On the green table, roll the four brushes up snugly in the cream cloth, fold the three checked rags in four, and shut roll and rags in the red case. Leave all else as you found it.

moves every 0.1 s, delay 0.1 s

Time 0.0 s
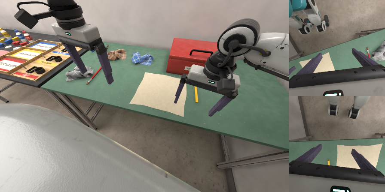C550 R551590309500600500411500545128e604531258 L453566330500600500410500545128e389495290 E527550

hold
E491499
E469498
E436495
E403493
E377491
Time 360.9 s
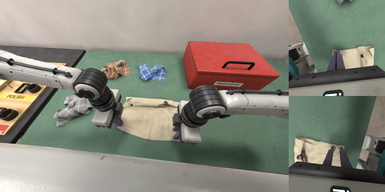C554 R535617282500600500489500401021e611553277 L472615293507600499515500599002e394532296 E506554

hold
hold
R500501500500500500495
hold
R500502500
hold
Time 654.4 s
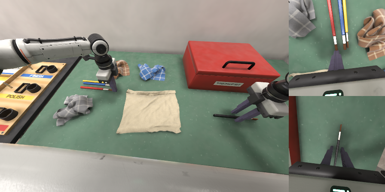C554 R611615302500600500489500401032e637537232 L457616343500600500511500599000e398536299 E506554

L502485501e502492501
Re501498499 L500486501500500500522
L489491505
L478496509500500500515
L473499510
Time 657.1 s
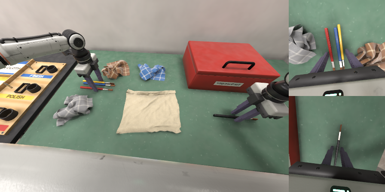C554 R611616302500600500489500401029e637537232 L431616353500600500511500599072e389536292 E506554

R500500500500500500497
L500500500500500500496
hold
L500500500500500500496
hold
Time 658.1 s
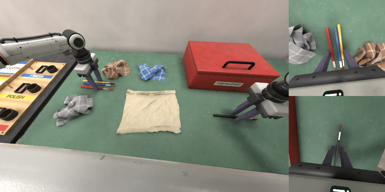C554 R611616302500600500489500401026e637537232 L431616353500600500511500599056e389536292 E506554

R500500500500500500496 L500500499500500500496
hold
L500501500500500500496
hold
hold
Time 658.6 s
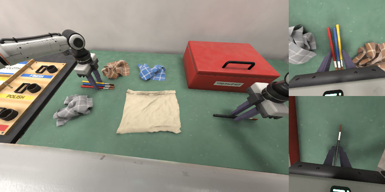C554 R611616302500600500489500401022e637537232 L431616353500600500511500599044e389536292 E506554

R500500500500500500496 L500500500500500500496
hold
L500500500500500500496
hold
R500500500500500500496 L500500500500500500496
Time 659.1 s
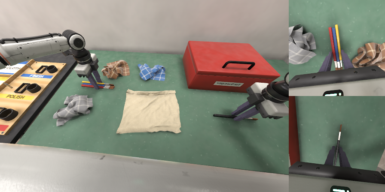C554 R611616302500600500489500401018e637537232 L431617353500600500511500599036e389536292 E506554

hold
L500500500500500500496
hold
hold
hold
L500500500500500500506
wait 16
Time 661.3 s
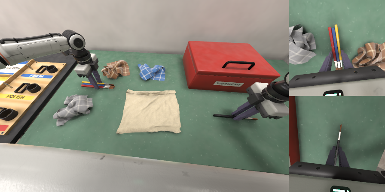C554 R611616302500600500489500401014e637537232 L431617353500600500511500599034e389536292 E506554

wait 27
R500500500500500500496
hold
hold
hold
R500500500500500500497
hold
hold
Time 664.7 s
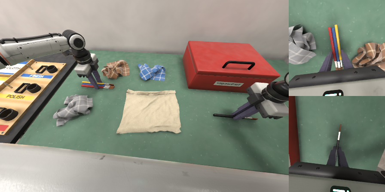C554 R611616302500600500489500401009e637537232 L431617353500600500511500599034e389536292 E506554

hold
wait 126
R500494500 L501492500e500494501
R500489500 L502485500e500491500
R499487500 L505483498e501492500
R498489501 L510486496
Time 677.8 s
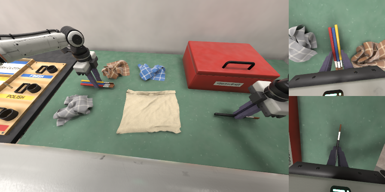C554 R611613302500600500489500401009e637537232 L432613353500600500511500599034e389534292 E506554

R495492502 L519490493
R493493504500499500500 L528493489
R491494505 L534496487499499500500
R490495506500499500500 L538498485499498500500
R489497506 L540500484e515498511
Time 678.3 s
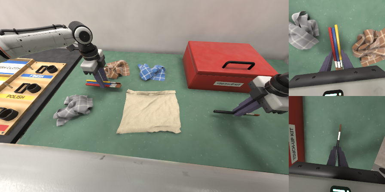C554 R607608304500600500490500401009e637536234 L446608347500600500510500600034e392532294 E506554

R489497505500499500500 L541500484500499499500e518495512
R489497505 L541499484500499499500e519496512
R490496506500499500500 L540499484500498500500
R489495506500498500500 L540499484
R489496505 L540500484500499500500
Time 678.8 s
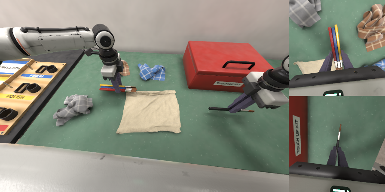C554 R601606307501600500492500400009e636536239 L468608339499600500507500600034e402531301 E506554

R489496506 L540499484500499499500
R489496506500499501500 L540499484500498499500
R489496506 L540499484e529497510
R490496505500499500500 L540499484500499500500
R490496505500499500500 L538500485500499500500
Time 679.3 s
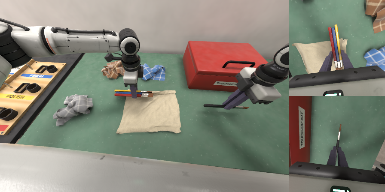C554 R595604310500600500494500400009e634536245 L490607330500600500504500600034e417531307 E506554

R489496506500498500500 L536502485
R489496506 L532505485500499499500
R489496505500499500500e496496511 L527507486
R489496505500499500500 L521509488
R490496505 L516509490
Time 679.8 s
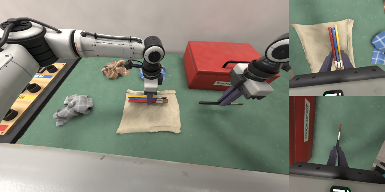C554 R589602313500600500496500400009e632535251 L508610322500600500503500600034e433532311 E506554

R494498503 L511508493
L507507496
L503506498
L501506499
L500506500
